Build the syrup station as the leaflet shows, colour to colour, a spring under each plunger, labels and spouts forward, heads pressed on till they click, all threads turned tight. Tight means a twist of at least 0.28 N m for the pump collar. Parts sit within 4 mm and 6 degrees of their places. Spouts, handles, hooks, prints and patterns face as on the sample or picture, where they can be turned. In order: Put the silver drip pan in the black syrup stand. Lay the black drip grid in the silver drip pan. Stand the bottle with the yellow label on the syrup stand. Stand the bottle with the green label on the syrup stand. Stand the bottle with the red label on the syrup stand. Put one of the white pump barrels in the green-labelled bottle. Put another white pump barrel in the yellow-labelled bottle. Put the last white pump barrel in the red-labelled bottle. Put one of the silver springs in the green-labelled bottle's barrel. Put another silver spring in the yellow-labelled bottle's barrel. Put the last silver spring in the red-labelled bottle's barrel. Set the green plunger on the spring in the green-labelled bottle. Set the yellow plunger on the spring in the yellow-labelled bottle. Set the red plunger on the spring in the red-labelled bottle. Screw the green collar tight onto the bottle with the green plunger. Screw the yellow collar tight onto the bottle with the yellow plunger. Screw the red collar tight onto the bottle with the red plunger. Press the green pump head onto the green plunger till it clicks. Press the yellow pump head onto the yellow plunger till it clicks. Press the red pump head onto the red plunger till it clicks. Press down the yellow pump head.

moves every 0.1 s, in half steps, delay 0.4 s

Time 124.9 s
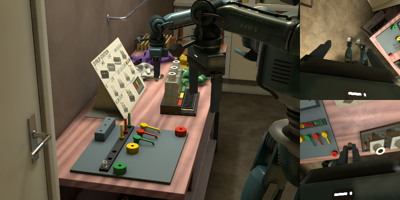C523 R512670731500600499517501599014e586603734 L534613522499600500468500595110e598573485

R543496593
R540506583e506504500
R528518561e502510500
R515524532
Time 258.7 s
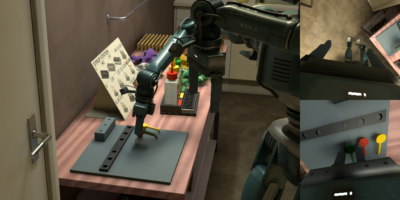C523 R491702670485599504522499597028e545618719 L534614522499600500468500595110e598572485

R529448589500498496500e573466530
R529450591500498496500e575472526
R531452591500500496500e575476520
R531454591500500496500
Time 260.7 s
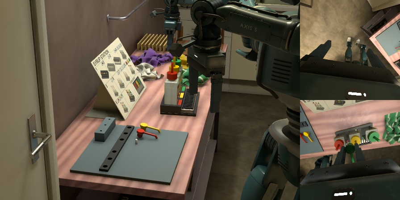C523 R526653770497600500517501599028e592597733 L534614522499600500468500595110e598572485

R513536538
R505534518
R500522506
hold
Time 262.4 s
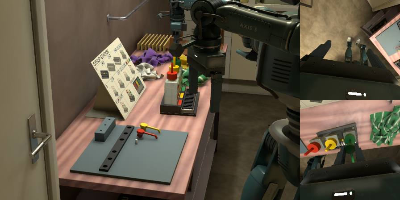C523 R532663790500600499515501599028e580601733 L534614522499600500468500595110e598572485

R500514500
R502522500
R500530500e504514498
R500538500
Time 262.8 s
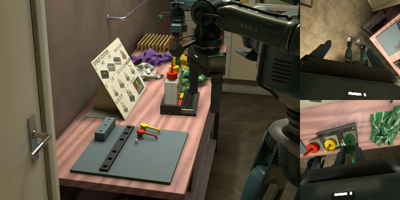C523 R532663790500600499515501599028e580601733 L534614522499600500468500595110e598572485

R498540502
R498542502
R498544502
hold
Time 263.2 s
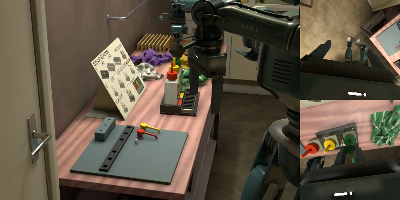C523 R533665790499600500516500599028e581603733 L534614521499600501468499595110e598572485

hold
R498526502
R498510502
R498496502498498498500
R498486500500500502500
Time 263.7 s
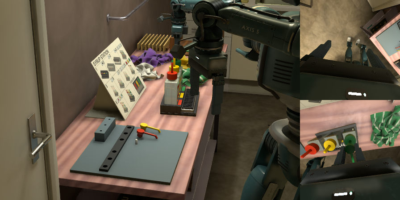C523 R533665790498600501516500599028e581603733 L535614521499600501468499595110e598573485

R500484500
hold
hold
hold
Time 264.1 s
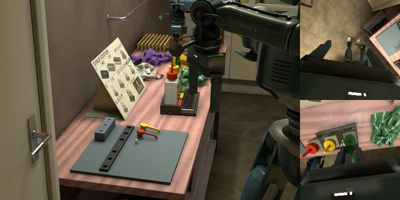C523 R532664790499600500515501599028e581602733 L534614522499600500468500595110e598573485

R502510498500500498500
R502516498500500496500
R500512500500500496500
hold
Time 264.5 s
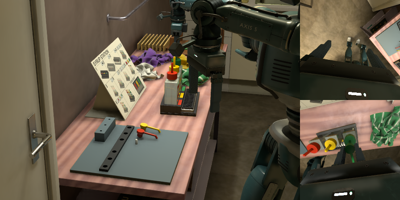C523 R532663790499600500515501599028e582602733 L534613522499600500468500595110e598572485

hold
R502504500498500500512
hold
hold
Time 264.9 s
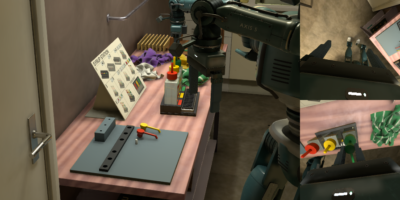C523 R533665790501600500515500599028e580602733 L534614522499600500468500595110e598572485

R498500500
hold
hold
hold
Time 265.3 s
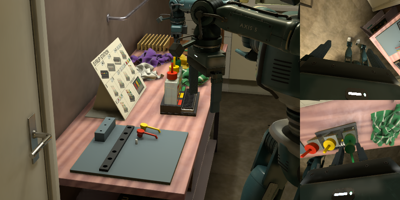C523 R533666790501600499516501599040e580603733 L534614522499600500468500595110e598572485

R500484500
R498466498
R490458488
R477464473
R459484453502502502500
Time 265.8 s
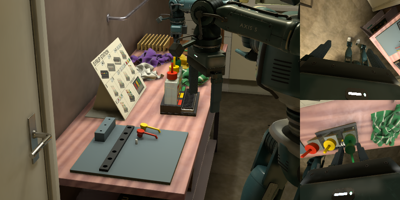C523 R533665790501600499515501599040e580602733 L534614522499600500468500595110e598572485

R446506434502502504500
R440520422500502506500
R442530420500502504500e504508500
R446536418500502504500
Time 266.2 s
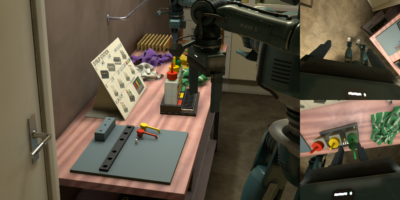C523 R529657786500600499516501599040e582600733 L534614522499600500468500595110e598572485

R448538416500502506500
R455540415
R459542415500502504500
R463544413500502504500
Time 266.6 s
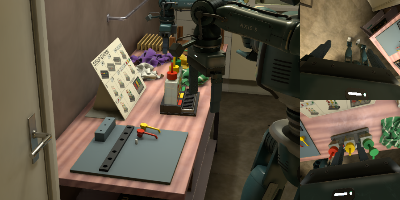C523 R516662769497600501517500599040e583600733 L534614522499600500468500595110e598573485

R467544413500502504500
R469544411500502506500
R473544409
R479544411502502504500
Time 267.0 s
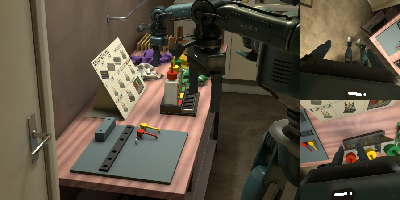C523 R507671751494600501519500598040e580601733 L534614522499600500468500595110e598573485

R481546409502502504500
R485548410500502504500
R487548410500502506500
R491550408
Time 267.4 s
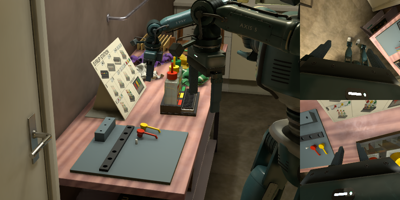C523 R500680731491600502520500598040e575602732 L534614522499600500468500595110e598573485

R495552410500502504500
R498554416500502504500
R500552424502502504500
R502544444
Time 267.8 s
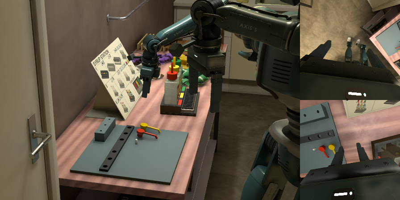C523 R497691711487599503521500598040e567606730 L534614522499600500468500595110e598573485

R503534468500500502500
R502520488
hold
hold
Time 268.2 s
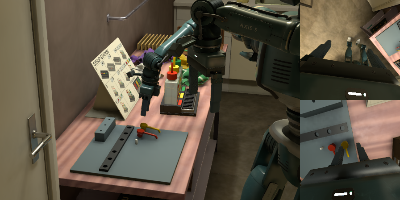C523 R496702694485599504523499597040e558611727 L534614522499600500468500595110e598573485

hold
hold
R496514500
R494528502
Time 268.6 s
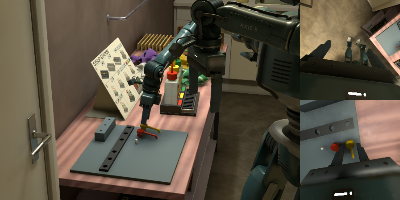C523 R497706691484599504523500597040e557612726 L534614522499600500468500595110e598573485

R494534502e482508491
R494530502e480506489
R496518500
R500506500
hold
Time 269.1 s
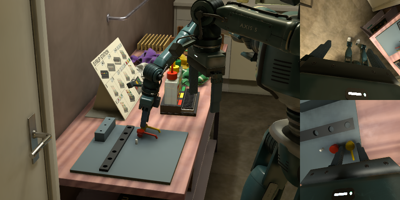C523 R496711692485599504523499597040e554614725 L534614522499600500468500595110e598573485

R500500500500498500486
R500500500
R500500500500500500500
hold
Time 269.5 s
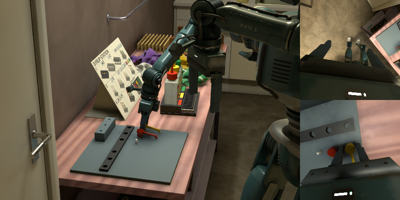C523 R495713692484599504523500597040e553614724 L534614522499600500468500595110e598573485

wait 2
R502480500500500500490
R504456500500500500490
R508430508500500498490
R509412520500498496500
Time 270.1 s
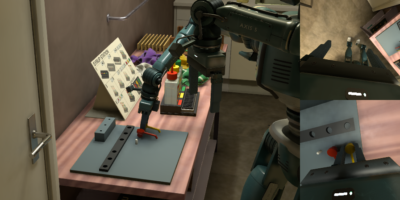C523 R495713692484599504522500598028e553614724 L534614522499600500468500595110e598573485

R515404536498498496500
R520408553498498496500
R528416565498498494500
R532424573498498494500
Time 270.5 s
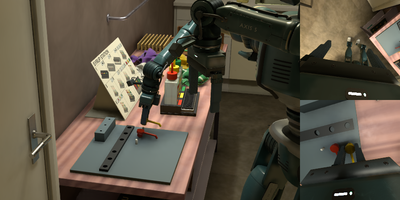C523 R496702693485599504522499598028e560610728 L534614522499600500468500595110e598573485

R532434579500498494500
R533440585
R535446587500498496500
R537448591498498494500e556494504
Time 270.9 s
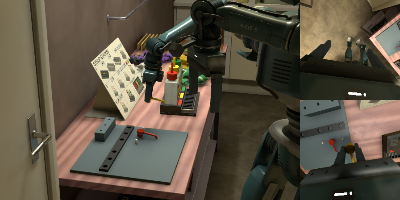C523 R502682705488599502520500598028e575603732 L534614522499600500468500595110e598573485

R539452593498498494500e546498501
R539458593500498494500
R539460593
R539462595500500496500
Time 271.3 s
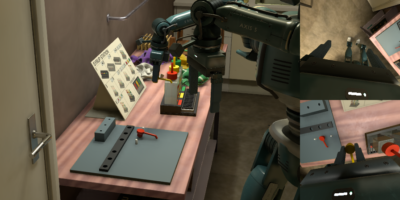C523 R510669723492600502518500598028e588600734 L534614522499600500468500595110e598572485

R539466597498498494500
R539472597500498494500
R537486591500498496500e500502500
R534502581500498496500e496508500
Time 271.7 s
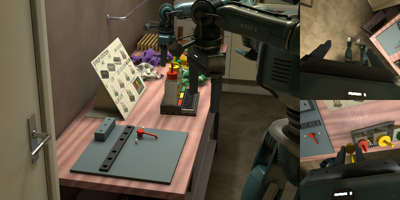C523 R518660743495600501517500598028e595598733 L534614522499600500468500595110e598572485

R524518555
R513528528
R504522510502500498500
hold
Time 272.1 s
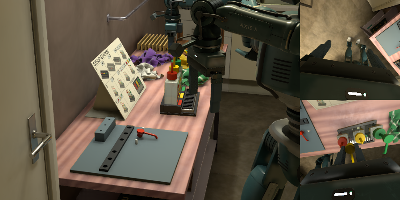C523 R527655764498600499516501599028e595598733 L534614522499600500467500595110e598573485

hold
hold
R500500500500508500500
R500500500500514500500
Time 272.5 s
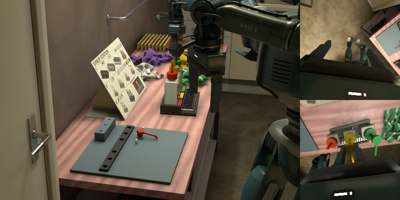C523 R529660769500600500516500599028e594598733 L534614522499600500468500595110e598572485

R500500500500518500500
R500500500498516500500
hold
R500500500500502500500
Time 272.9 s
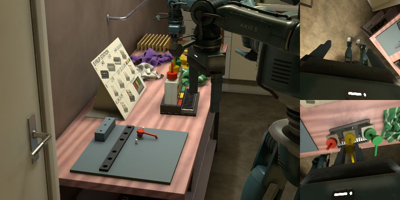C523 R529660769500600500520500598028e594598733 L534614522499600500468500595110e598572485

hold
R500500500
hold
R500506500
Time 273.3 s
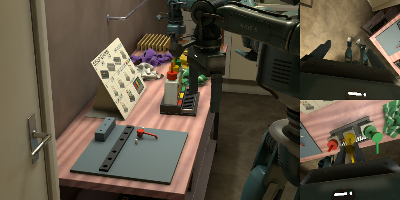C523 R529660769500600499528501596028e594598733 L534614522499600500468500595110e598572485

R500510500
R500512500
R500512500
R500512500
R500510500
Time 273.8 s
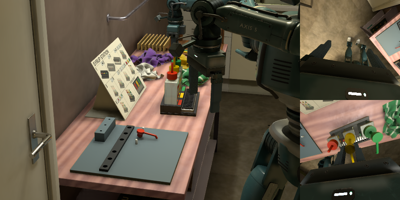C523 R529661769500600499528501596028e594598733 L534614522499600500468500595110e598572485

R500508500
hold
R500506500
hold
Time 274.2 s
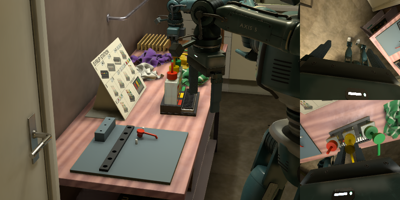C523 R529663769500600499528501596028e593598733 L534614522499600500468500595110e598572485

R500508500
R500514500
R502524500
R502532500
R502540500
R500544502
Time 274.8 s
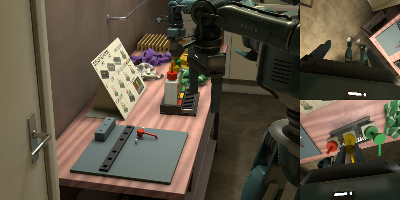C523 R529663769500600499528501596028e593599733 L534614522499600500468500595110e598572485

R500542502498500496500e492514502
R500544502
hold
hold
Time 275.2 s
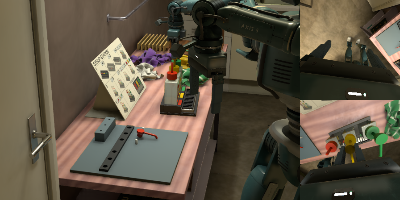C523 R529665769499600500528500596028e593599733 L535614521499600501468499595110e598572485

R500526502
R500508502
R500496502498500498500
R500486500500500502500
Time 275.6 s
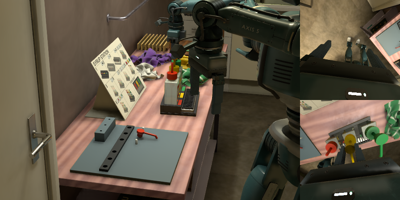C523 R529665769499600500529500596028e593600734 L535614521499600501468499595110e598572485

R500484498
R502490500
hold
hold
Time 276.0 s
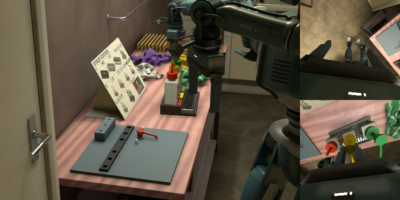C523 R529664769500600499528501596028e594599733 L534614522499600500468500595110e598573485

R500502500
R500510498500500498500
R500516500500500496500
R500512500500500496500
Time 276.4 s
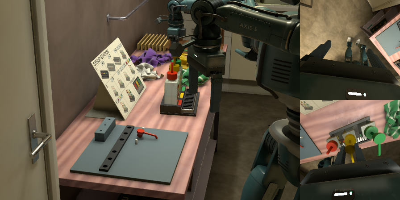C523 R529663769499600499528501596028e594599733 L534613522499600500468500595110e598572485

hold
hold
hold
R502504500498500500512
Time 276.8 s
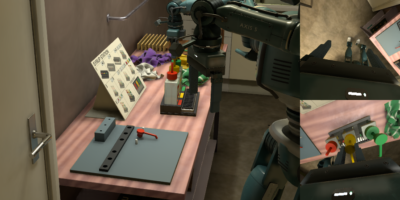C523 R529665769501600499529500596028e593599733 L534614522499600500468500595110e598572485

hold
R500502500
hold
hold
hold
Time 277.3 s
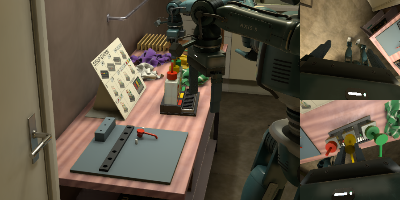C523 R530665769501600499528501596035e593599733 L534614522499600500468500595110e598572485

R500482500
R500460498
R496448490
R489448476502498502500e512498498
R479468451
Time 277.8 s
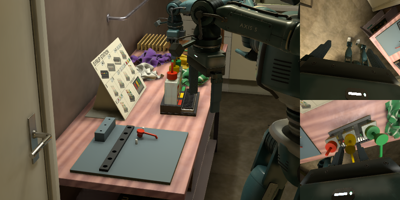C523 R529665769501600499528501596040e593599733 L534614522499600500468500595110e598572485

R472492427500500504500
R467514413500500504500
R463530407502498504500
R463542403502498504500
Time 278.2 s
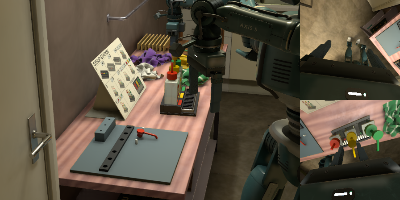C523 R528654765500600500528500596040e595598733 L534614522499600500468500595110e598573485

R463546405500498506500
R465548409500498506500e476514503
R465552407500498506500
R463554409500498506500
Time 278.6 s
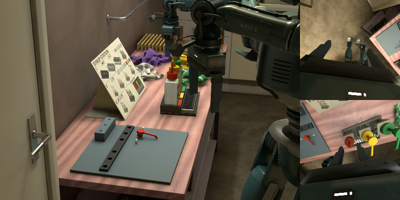C523 R520658746498600501527499596040e594597733 L534614522499600500468500595110e598572485

R465556411500498504500
R467556411502498504500
R467556411502498506500
R467558413
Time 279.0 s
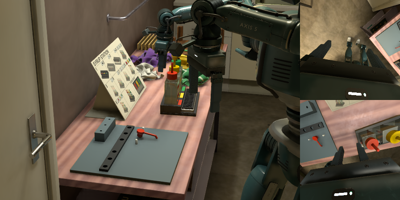C523 R512669726493600502526500597040e587599734 L534614522499600500468500595110e598572485

R467558413500500506500
R469560415500498506500
R469562415502498506500
R468564419502498506500
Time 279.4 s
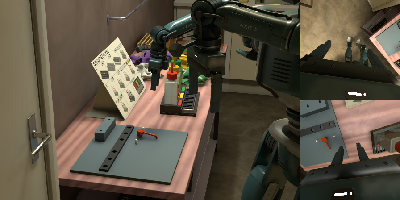C523 R505681707490599503524500597040e573603732 L534614522499600500468500595110e598572485

R472564427
R480554447500500504500
R489540470
R496522488
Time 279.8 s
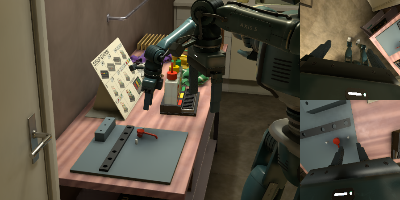C523 R497695688486599504523500597040e557610726 L534614522499600500468500595110e598572485

hold
hold
hold
hold
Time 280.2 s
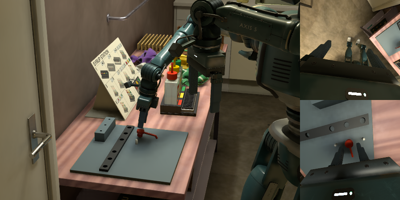C523 R494705678484599504523500597040e549615722 L534614522499600500468500595110e598572485

R496514502
R492528502500498500500
R494534502
R496530502
R498518500
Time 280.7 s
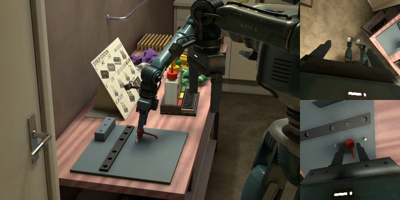C523 R493706678484599504523500597040e549616721 L534614522499600500468500595110e598572485

hold
hold
R500500500500500500486
hold
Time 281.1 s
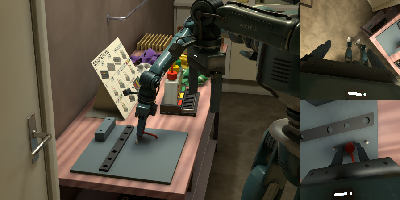C523 R492713679484599504522500597040e547618720 L534614522499600500468500595110e598572485

hold
hold
hold
hold
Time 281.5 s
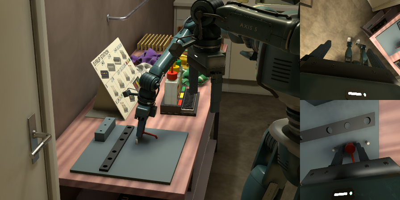C523 R492713679484599504522500597031e547618720 L534614522499600500468500595110e598572485

R502482500500500500490
R506462504500500500490
R513444522500500498490
R523436545500498496500
R530434563498498494500
